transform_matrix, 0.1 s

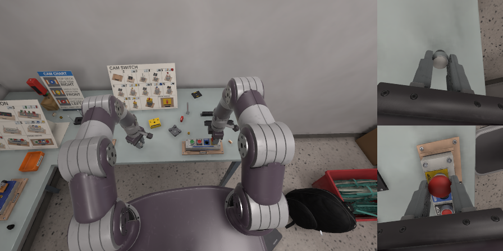R 448 -209 96, 0 0 -100, -100 9 0, 36. L 488 212 60, 0 0 -100, -83 56 0, 27. Base. Camera 15 -9 891, 56 -7 -82, -12 -99 0
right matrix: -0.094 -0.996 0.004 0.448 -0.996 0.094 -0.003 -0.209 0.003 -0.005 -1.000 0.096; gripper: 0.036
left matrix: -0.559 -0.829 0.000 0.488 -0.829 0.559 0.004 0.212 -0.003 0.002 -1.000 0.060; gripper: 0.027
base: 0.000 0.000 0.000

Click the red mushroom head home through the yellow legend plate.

right matrix: -0.094 -0.996 0.006 0.448 -0.996 0.094 -0.002 -0.208 0.002 -0.006 -1.000 0.090; gripper: 0.026
left matrix: -0.559 -0.829 0.000 0.487 -0.829 0.559 0.004 0.212 -0.003 0.002 -1.000 0.060; gripper: 0.000
